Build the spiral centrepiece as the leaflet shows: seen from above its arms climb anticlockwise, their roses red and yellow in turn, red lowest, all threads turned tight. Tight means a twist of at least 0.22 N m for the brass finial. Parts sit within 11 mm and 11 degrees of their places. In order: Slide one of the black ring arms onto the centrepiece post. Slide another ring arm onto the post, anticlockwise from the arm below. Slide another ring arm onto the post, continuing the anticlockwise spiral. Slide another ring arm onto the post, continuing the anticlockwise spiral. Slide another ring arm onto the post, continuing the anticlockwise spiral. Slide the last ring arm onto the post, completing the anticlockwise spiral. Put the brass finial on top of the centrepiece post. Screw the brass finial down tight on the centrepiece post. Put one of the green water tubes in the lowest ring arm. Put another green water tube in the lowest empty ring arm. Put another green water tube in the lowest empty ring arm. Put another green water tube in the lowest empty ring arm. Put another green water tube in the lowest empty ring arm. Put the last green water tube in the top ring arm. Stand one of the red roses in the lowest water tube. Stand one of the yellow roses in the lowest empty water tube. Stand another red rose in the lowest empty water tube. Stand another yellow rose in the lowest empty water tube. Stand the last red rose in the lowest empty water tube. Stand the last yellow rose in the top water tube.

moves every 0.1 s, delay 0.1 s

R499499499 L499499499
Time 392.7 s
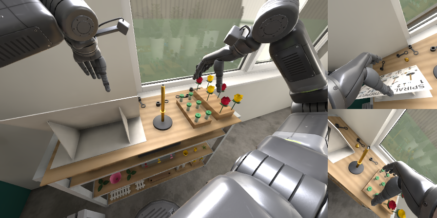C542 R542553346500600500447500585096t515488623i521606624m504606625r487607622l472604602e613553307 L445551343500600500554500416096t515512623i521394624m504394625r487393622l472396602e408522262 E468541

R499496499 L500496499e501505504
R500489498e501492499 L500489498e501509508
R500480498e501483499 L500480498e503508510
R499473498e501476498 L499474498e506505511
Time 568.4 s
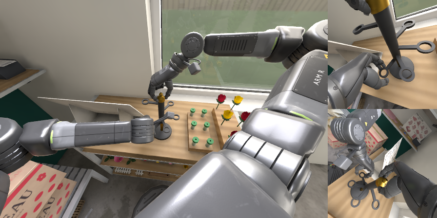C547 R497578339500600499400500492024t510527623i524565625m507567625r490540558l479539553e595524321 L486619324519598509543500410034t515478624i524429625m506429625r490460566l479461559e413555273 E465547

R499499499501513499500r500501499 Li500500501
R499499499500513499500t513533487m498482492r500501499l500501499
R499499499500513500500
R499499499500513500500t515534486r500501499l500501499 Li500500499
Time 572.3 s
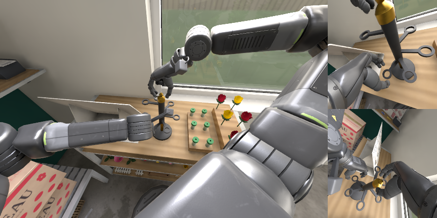C547 R497572339500600500406499534037t515521624i524572625m506573625r490540566l478539560e595513313 L484612323519598509542500409050t515485625i524421625m506420625r490460566l479461559e411558271 E465547

R516462498500495500500t500496500i500504500m500504500 L475472480499507503500t500498500i500502500m500502500e474486483
R525459497500493500500t500495500i500505500m500505500 L467470474499510503500t500494499m500501500r500500499e465478474
R530459496500492500500m500504500 L463469470499512504500t500499500m500501500r499500500
R529464496500492500500 L461469468499513504500m500501500r499500500
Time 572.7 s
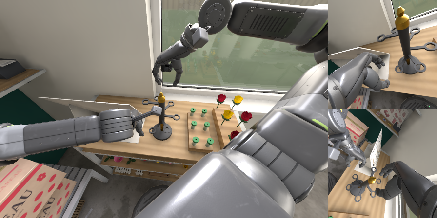C547 R505556339500600500404500526044t515517624i524576625m506577625r490540566l478539560e601517310 L473600315516599506532501405045t515482624i524423625m506422625r490460566l479461559e400553264 E465547

R525472497500492499500 L460470467499513504500r500500501
R518485498500494499500 L460471467499513504500t500501500r501500500
R510496499 L460471468499513504500e469481447
R504501499499499499500 L460471468499512504500
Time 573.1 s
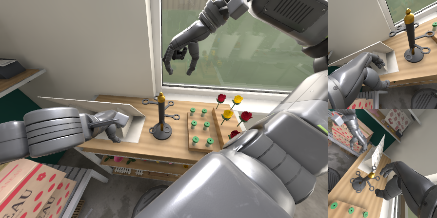C547 R515547338499600501401499517046t515516624i524577625m506577625r490540566l478539560e606525309 L457588302510599503514502401047t515484624i524423625m506422625r490460566l479461559e384545246 E465547

L460471468500510504500
L460472468499509503500
L459471468499509503500
L460471468499508503500
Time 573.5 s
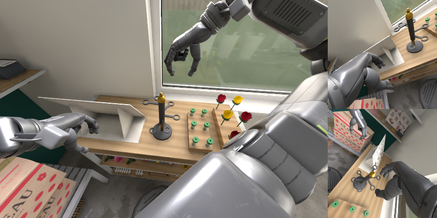C547 R515548338500600500401500517046t515516624i524577625m506577625r490540566l478539560e606527310 L441577289506600501500501400047t515484624i524423625m506422625r490460566l479461559e374541221 E465547

L459471468500507503500
L459471469499505502500
L459472468499504501500
L459471468499504501500
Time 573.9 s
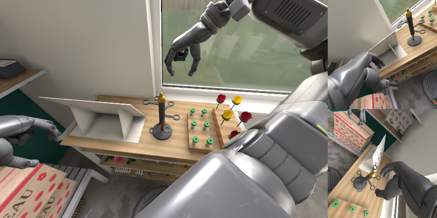C547 R515548338500600500401500517046t515516624i524577625m506577625r490540566l478539560e606527310 L424566276502600501491501400047t515484624i524423625m506422625r490460566l479461559e371542197 E465547

L459472468500504501500
L459472468500503501500e510502461
L459473468499502501500
L460475470499502501500
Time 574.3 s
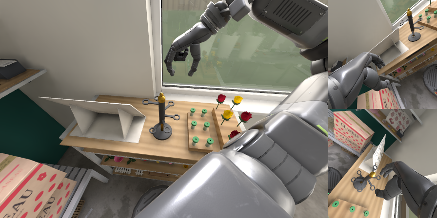C547 R515548338500600500401500517046t515516624i524577625m506577625r490540566l478539560e606527310 L408554263501600501486501401047t515484624i524423625m506422625r490460566l479461559e374544178 E465547

L463480473499502501500
L472489479499502501500
L483496487
L492500495
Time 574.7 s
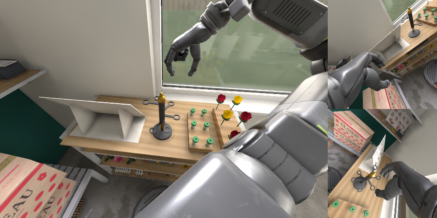C546 R515548338500600500401500517046t515516624i524577625m506577625r490540566l478539560e607527310 L395548252501600500483500401047t515484624i524423625m506422625r490460566l479461559e377546169 E465547

L497500499
hold
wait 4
R500500503 L500500503
hold
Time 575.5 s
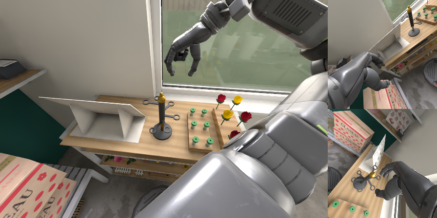C547 R515548338500600500401500517046t515516624i524577625m506577625r490540566l478539560e606527310 L393548251500600500484500401047t515484624i524423625m506422625r490460566l479461559e378546168 E465547

hold
L499500501
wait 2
B500500498
B500501489
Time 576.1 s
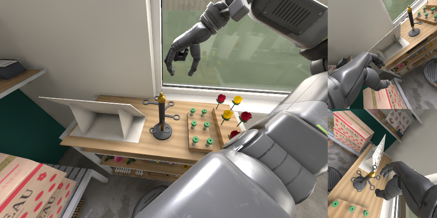C547 R516548339500600500401500517046t515516624i524577625m506577625r490540566l478539560e606527310 L393548252500600500484500401047t515484624i524423625m506422625r490460566l479461559e377546168 E465547

B501503475
B502505460
B502506448
B502506438
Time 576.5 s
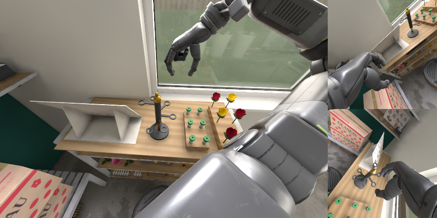C547 R515548339500600500401500517046t515516624i524577625m506577625r490540566l478539560e606527310 L393548252500600500484500401047t515484624i524423625m506422625r490460566l479461559e377546168 E465547

B503507429
B503508424
B503509423
B503508426
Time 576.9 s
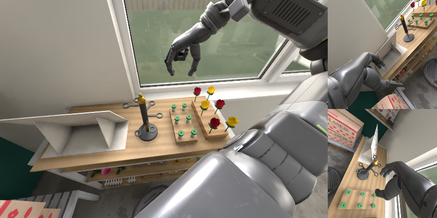C547 R516548339500600500401500517046t515516624i524577625m506577625r490540566l478539560e606527310 L393548252500600500484500401047t515484624i524423625m506422625r490460566l479461559e377546168 E465547

B503507431
B503507438
B502506448
B501504461
